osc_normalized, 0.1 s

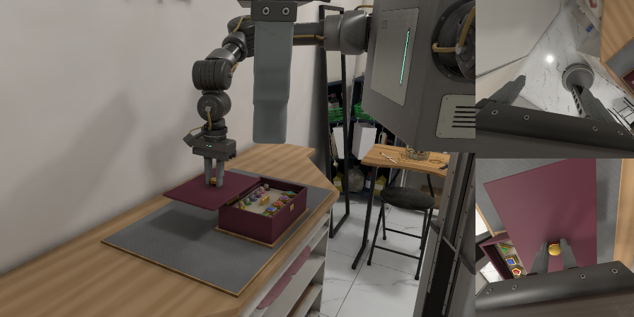R 504 -180 144, 1 0 -100, 88 -47 1, 23. L 396 512 492, 0 0 -100, 0 -100 0, 110. Base. Camera 408 815 552, 3 -95 -32, -100 -4 2

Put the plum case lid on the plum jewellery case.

[-0.125, -0.032, 0.001, 0.000, 0.000, 0.000, 0.99, 0.000, 0.000, 0.000, 0.000, 0.000, 0.000, -1.00, 0.000, 0.000, 0.000]
